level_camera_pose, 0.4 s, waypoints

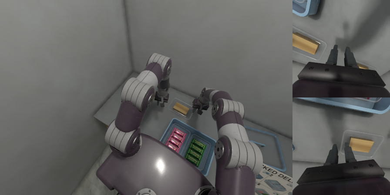R 369 804 423, 1 100 0, -97 1 24, 24. L 108 805 487, 0 100 1, -97 0 24, 24. Base. Camera 938, 0 83 56, 100 0 0
R592701356501600500403501524024 L527701372500600501403500524024 B500500500

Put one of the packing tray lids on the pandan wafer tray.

R592701356501600499403501524024 L527702373501600501403501523024 B534597383
